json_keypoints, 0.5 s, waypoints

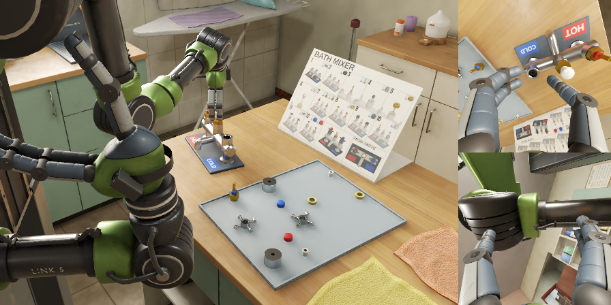R 76 -220 1464, -72 3 69, -69 2 -72, 126, tips 0 -75 146, 12 74 147, -12 74 147. L 323 574 1038, 0 -3 -100, 16 99 -3, 40, tips 0 29 146, 12 -28 147, -12 -28 147. Base. Camera 220 -660 1666, 10 84 -53, 99 -11 0
{"right": {"points": [162.2, -223.0, 1380.4, 126.5, -221.3, 1516.3, 25.2, -218.0, 1411.1], "thumb": [0.0, -74.9, 145.6], "index": [11.5, 73.7, 146.7], "middle": [-11.5, 73.7, 146.7]}, "left": {"points": [322.7, 577.0, 1157.6, 327.6, 603.4, 1036.8, 317.8, 544.3, 1038.4], "thumb": [0.0, 28.9, 145.6], "index": [11.5, -27.9, 146.7], "middle": [-11.5, -28.2, 146.6]}, "base": [0.0, 0.0, 0.000]}

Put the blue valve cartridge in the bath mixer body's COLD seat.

{"right": {"points": [161.9, -223.2, 1380.3, 126.4, -221.5, 1516.2, 24.9, -218.0, 1411.1], "index": [11.5, 73.6, 146.8], "middle": [-11.5, 73.6, 146.8]}, "left": {"points": [346.5, 383.0, 1098.0, 346.7, 407.0, 976.7, 348.7, 347.7, 979.6], "thumb": [0.0, 28.8, 145.7], "index": [11.5, -27.7, 146.6]}, "base": [-0.1, 0.0, 0.000]}
